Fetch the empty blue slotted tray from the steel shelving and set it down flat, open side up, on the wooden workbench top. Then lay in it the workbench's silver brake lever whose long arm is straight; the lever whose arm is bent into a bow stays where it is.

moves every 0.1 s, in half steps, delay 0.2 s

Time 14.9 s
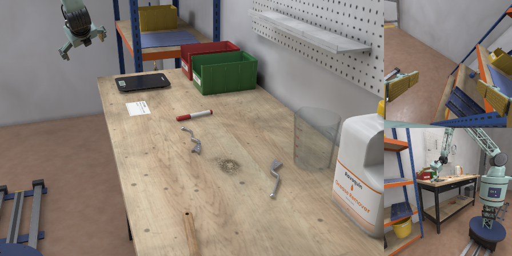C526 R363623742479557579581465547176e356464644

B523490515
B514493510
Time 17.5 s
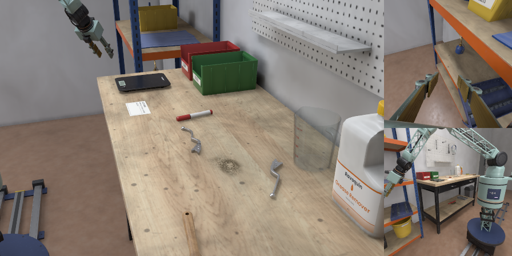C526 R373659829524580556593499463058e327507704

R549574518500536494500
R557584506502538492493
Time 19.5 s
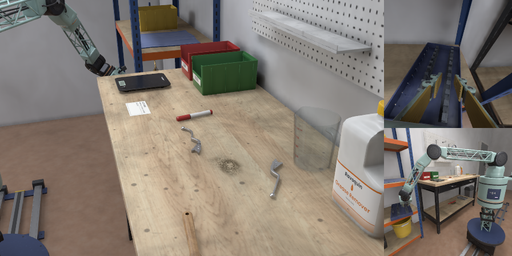C526 R429713790574567504505500400042e340565717

R527514501
R554528499
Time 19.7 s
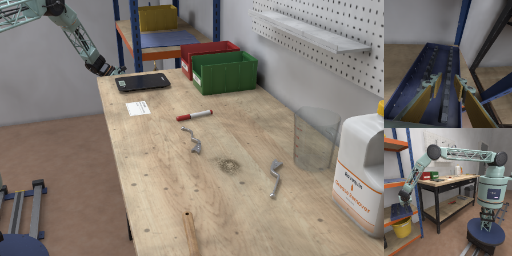C526 R429713790574567503505500400042e339566717

R578544497
R585544499
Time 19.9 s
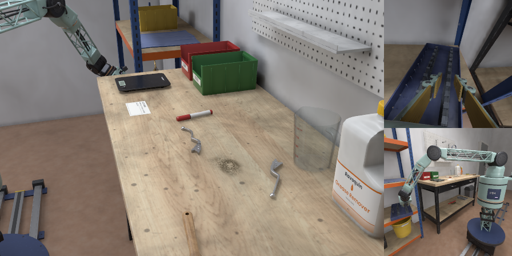C526 R437717789574567502504499400042e343570716

R577550499
R563548499502498499500
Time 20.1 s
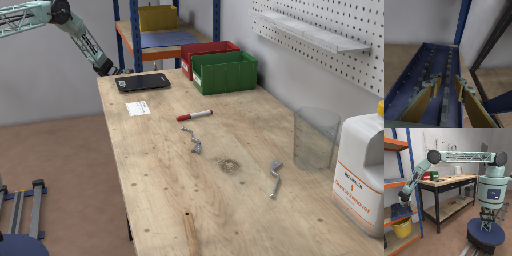C526 R444721790574567501503499400042e348578714

R543540502
R530534502
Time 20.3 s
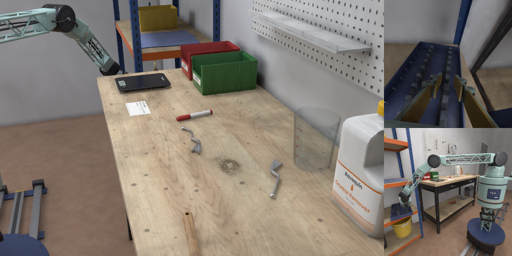C526 R452727789574568501503498400042e351586712

R516518502
hold
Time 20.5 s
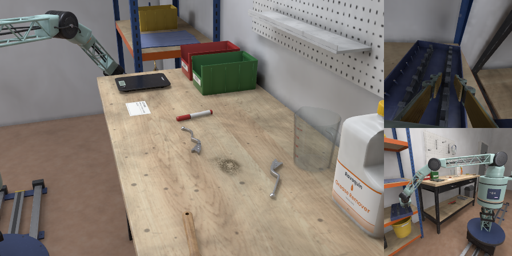C526 R454730790574567502503499400042e353592711

R500500500
R500502500502500499460
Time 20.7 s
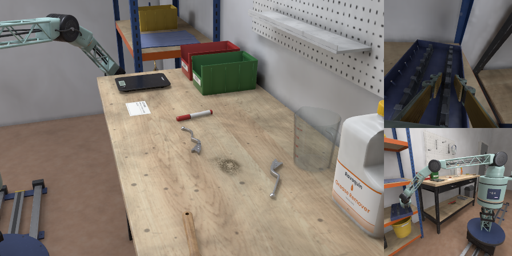C526 R455730790574567502504499400042e353593711

R500502500501500498460
R500500500500500500460
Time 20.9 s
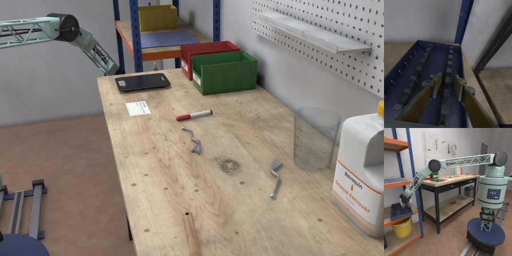C526 R455730790574567503504500400042e353593711

hold
R500500500500500500470
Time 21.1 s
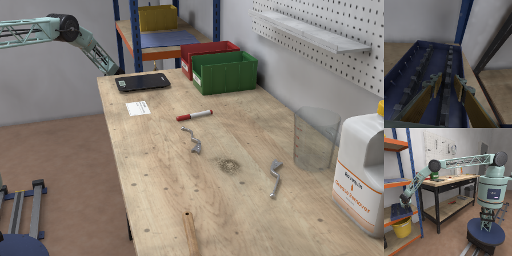C526 R455730790575567503504500400023e353593711

hold
hold
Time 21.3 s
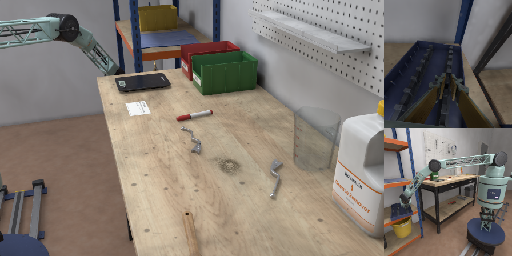C526 R454730790575567503504500400016e353593711

hold
R484478499
R463456500
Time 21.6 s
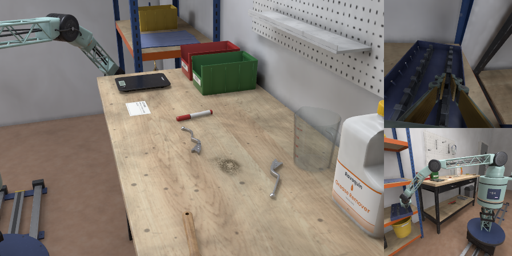C526 R454730790575567503504500400016e353593711

R432438506
R410436510
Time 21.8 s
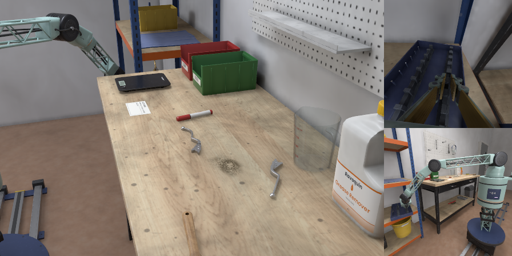C526 R452729789575566503504500400016e352587712

R400438509499502502500
R400440509
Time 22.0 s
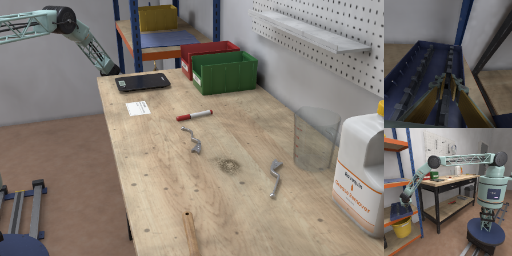C526 R442721790575566504505500400016e347578714

R401440503
R401438499502502501500
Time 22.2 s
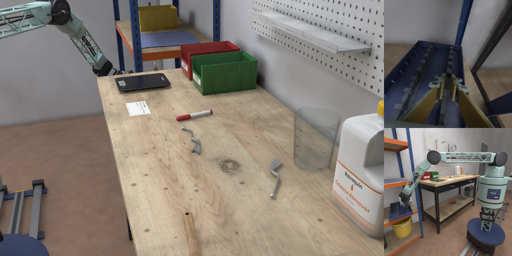C526 R431716791575566504506499400016e340569717

R402438495502500501500
R403438491
